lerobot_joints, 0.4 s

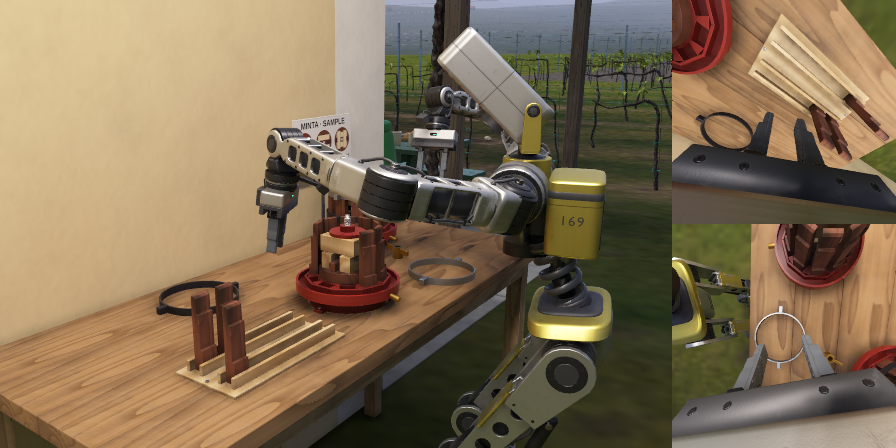R joints 138 68 -106 126 -50 87 150, 300 -195 272, 1 32 -95, 100 0 1, 48. L joints 112 57 -98 90 -83 93 40, 495 330 213, 14 1 -99, -15 99 -1, 30. Torso joints 350. Base. Camera -100 1476 598, 36 -90 -26, -93 -37 -1
{"right_j1.pos": 137.9, "right_j2.pos": 68.0, "right_j3.pos": -106.0, "right_j4.pos": 126.1, "right_j5.pos": -49.8, "right_j6.pos": 86.6, "right_j7.pos": 149.9, "right_grip.pos": 44, "left_j1.pos": 111.6, "left_j2.pos": 57.3, "left_j3.pos": -98.5, "left_j4.pos": 89.6, "left_j5.pos": -83.5, "left_j6.pos": 93.5, "left_j7.pos": 40.4, "left_grip.pos": 27, "t1.pos": 350.4, "forward.pos": 0.0, "left.pos": 0.0, "turn_left.pos": 0.0}

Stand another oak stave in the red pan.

{"right_j1.pos": 138.0, "right_j2.pos": 68.0, "right_j3.pos": -106.0, "right_j4.pos": 126.0, "right_j5.pos": -49.7, "right_j6.pos": 86.7, "right_j7.pos": 149.8, "right_grip.pos": 44, "left_j1.pos": 111.7, "left_j2.pos": 54.1, "left_j3.pos": -103.3, "left_j4.pos": 74.1, "left_j5.pos": -88.9, "left_j6.pos": 93.6, "left_j7.pos": 67.2, "left_grip.pos": 27, "t1.pos": 349.7, "forward.pos": 0.0, "left.pos": 0.0, "turn_left.pos": 0.0}
